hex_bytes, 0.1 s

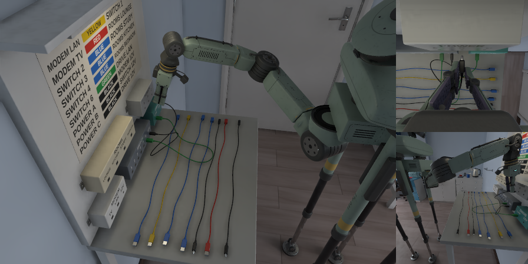R -152 669 949, -28 96 5, 17 0 99, 11. Base. Camera 894, 0 67 75, 100 0 0

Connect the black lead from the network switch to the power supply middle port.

80A7FF803800800800FFF800800800
